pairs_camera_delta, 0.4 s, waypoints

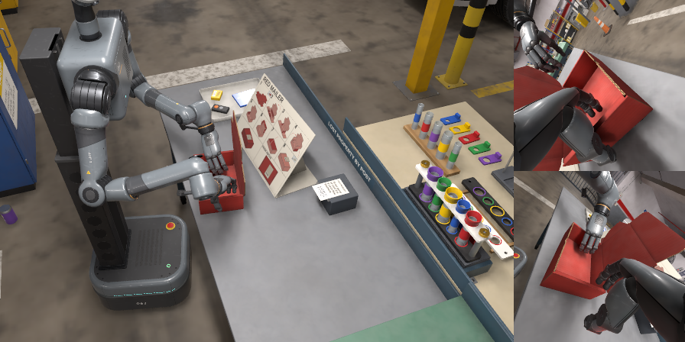R -119 96 1628, 18 65 73, 22 -75 62, 60, tips 17 8 123, 27 85 124, 6 85 124, -16 85 121. L -158 -31 1870, 29 59 76, -18 -74 65, 71, tips 17 -3 124, 27 -89 125, 6 -90 125, -16 -90 121. Base. Camera 1353, 0 -70 -71

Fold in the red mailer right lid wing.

R: position x=+7 y=+13 z=-23 rotation rx=+3.0 ry=+1.7 rz=+17.1 grip=+1 thumb thumb_x=+0 thumb_y=+0 thumb_z=+0 index index_x=+0 index_y=+0 index_z=+0 middle middle_x=+0 middle_y=+0 middle_z=+0 ring ring_x=+0 ring_y=+0 ring_z=+0 | L: position x=-2 y=+7 z=-2 rotation rx=+1.2 ry=-0.9 rz=+0.9 grip=+1 thumb thumb_x=+0 thumb_y=-1 thumb_z=+0 index index_x=+0 index_y=+0 index_z=+0 middle middle_x=+0 middle_y=+0 middle_z=+0 ring ring_x=+0 ring_y=+0 ring_z=+0 | base forward=+0 left=+0 turn_left=+0.0
